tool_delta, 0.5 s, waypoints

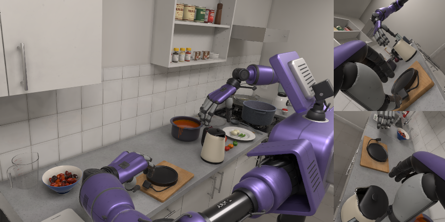R 390 600 1580, 0 100 0, -87 0 -49, 166, tips 26 -14 217, 37 177 219, 7 178 220, -22 179 213, -48 176 183. L -45 747 1075, 23 77 59, -54 61 -58, 57, tips 26 -40 218, 37 -123 219, 7 -123 219, -22 -125 213, -48 -128 191. Camera 875, 3 34 94, 100 -10 0

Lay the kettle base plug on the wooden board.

R500500500500500500499t500500500i500500500m500500500r500500500l500502500 L498497569524485487500t500499500i500500500m500501500r500501500l500501500
